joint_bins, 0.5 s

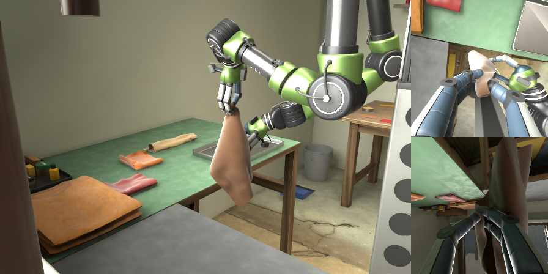R joints -36 -23 93 -82 -19 -23, 397 23 132, 44 74 -51, -87 49 -2, 0, tips 0 -6 146, 12 4 147, -12 4 148. L joints -13 -10 127 42 -100 105, 389 73 282, 15 -5 -99, -15 -99 3, 0, tips 0 7 144, 12 -2 146, -12 -3 146. Torso joints 775. Base. Camera -74 1053 534, 46 -83 -30, -87 -48 -1

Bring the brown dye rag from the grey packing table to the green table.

111 124 143 148 93 87 0 128 128 128 128 128 128 128 128 128 130 127 128 121 109 77 0 128 128 128 128 128 128 128 128 128 128 128 128 128
